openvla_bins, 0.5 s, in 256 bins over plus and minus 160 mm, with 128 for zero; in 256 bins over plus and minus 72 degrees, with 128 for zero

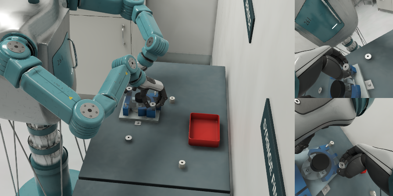R 20 22 1601, 0 80 60, 97 -14 19, 22, tips 15 28 124, 24 65 125, 7 65 125. L -71 -38 1680, 0 79 61, 99 -10 13, 21, tips 15 -28 124, 24 -65 125, 6 -64 125. Base. Camera 1062, 0 -80 -61

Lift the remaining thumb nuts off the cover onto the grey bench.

128 128 128 128 83 95 8 129 137 125 128 124 126 127 124 126 128 128 128 128 84 94 7 129 117 124 127 129 127 128 130 126 128 128 128
